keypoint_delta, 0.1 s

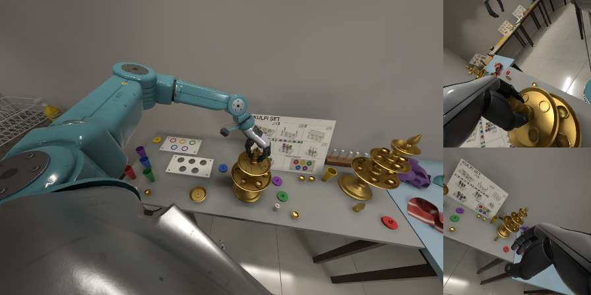R 514 283 -3, 0 100 1, 46 -1 89, 30, tips 15 25 124, 24 70 125, 6 70 125. L 132 443 382, 0 100 0, -92 0 39, 20, tips 15 -28 124, 24 -64 125, 5 -63 125. Base. Head 39 46. Camera 700, 0 72 70, 100 0 0

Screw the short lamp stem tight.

R500500500498500495502500503t500501499i500500500m500500500 L499501499520500503481500498t501487497i499508498m500507497 B500500500 E500500
